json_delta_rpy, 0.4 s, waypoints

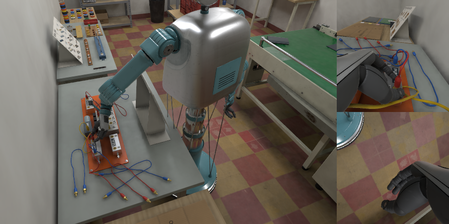R -22 -415 603, -68 -22 -70, 73 -11 -67, 25, tips 15 27 124, 21 67 125, 4 67 126. L 181 591 870, 0 74 -67, 100 -1 -1, 14, tips 15 -26 124, 15 -67 125, 6 -43 74. Base. Camera -698 800 1795, 57 -48 -67, -63 -78 2

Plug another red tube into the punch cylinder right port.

{"right": {"position": {"x": 0.0, "y": 0.3, "z": 0.2}, "rotation": {"roll": 0.0, "pitch": 0.2, "yaw": 0.6}, "thumb": {"thumb_x": 0.1, "thumb_y": -0.2, "thumb_z": 0.0}, "index": {"index_x": 0.0, "index_y": 0.2, "index_z": 0.0}, "middle": {"middle_x": 0.0, "middle_y": 0.3, "middle_z": -0.7}}, "left": {"position": {"x": -0.5, "y": 2.6, "z": 0.2}, "rotation": {"roll": 0.1, "pitch": 0.3, "yaw": 0.0}, "grip": 0.10, "thumb": {"thumb_x": 0.0, "thumb_y": -4.0, "thumb_z": 0.0}, "index": {"index_x": 0.0, "index_y": 5.0, "index_z": 0.0}, "middle": {"middle_x": -0.1, "middle_y": -0.1, "middle_z": 0.0}}}
